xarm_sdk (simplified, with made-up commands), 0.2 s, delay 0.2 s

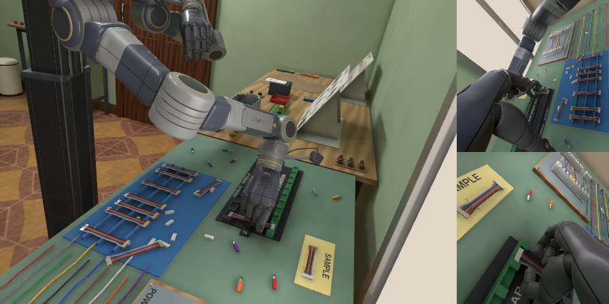R 513 -271 9, -1 -1 -100, -19 -98 1, 10, tips 18 29 106, 17 65 108, 6 44 71, -10 40 62, -21 39 56. L 252 39 319, 9 -24 -97, -33 91 -26, 96, tips 15 12 123, 21 -106 124, 4 -106 125, -13 -107 122, -28 -104 102. Base. Camera 437 -889 490, -4 90 -44, 99 10 12
right.set_servo_cartesian([512.8, -270.9, 9.3, 179.3, 0.5, -10.8])
right.set_gripper_position(92)
right.move_thumb(17.9, 28.8, 106.3)
right.move_index(17.5, 64.7, 107.8)
right.move_middle(6.2, 43.8, 70.7)
right.move_ring(-9.7, 40.0, 62.2)
right.move_little(-21.5, 39.2, 55.8)
left.set_servo_cartesian([252.2, 38.8, 318.6, -165.1, -0.1, -159.9])
left.set_gripper_position(850)
left.move_thumb(15.1, 12.0, 123.1)
left.move_index(21.1, -105.7, 124.2)
left.move_middle(4.0, -106.2, 125.3)
left.move_ring(-12.5, -106.9, 121.5)
left.move_little(-28.1, -104.4, 102.2)
base.move(0.0, 0.0, 0.0)

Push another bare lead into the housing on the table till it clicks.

right.set_servo_cartesian([513.3, -270.6, 35.0, 179.3, 0.4, -10.8])
right.set_gripper_position(94)
right.move_index(17.3, 64.7, 107.7)
right.move_middle(6.2, 43.7, 74.5)
right.move_ring(-9.7, 39.9, 64.6)
right.move_little(-20.7, 39.1, 59.3)
left.set_servo_cartesian([252.1, 38.7, 318.7, -165.1, 0.0, -159.9])
base.move(0.1, 0.2, 0.0)
